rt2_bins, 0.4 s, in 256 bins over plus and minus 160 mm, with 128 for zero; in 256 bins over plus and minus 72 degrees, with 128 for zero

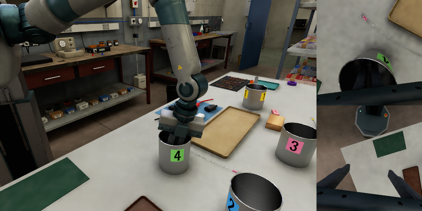R 521 27 1153, 0 0 -100, 0 100 0, 128. L 457 575 842, -9 -18 -98, 44 88 -21, 12. Base. Camera 893 352 1269, -83 35 -43, 39 92 -1

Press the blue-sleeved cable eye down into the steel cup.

0 128 128 128 128 128 128 0 124 132 128 129 128 92 201 128 128 128
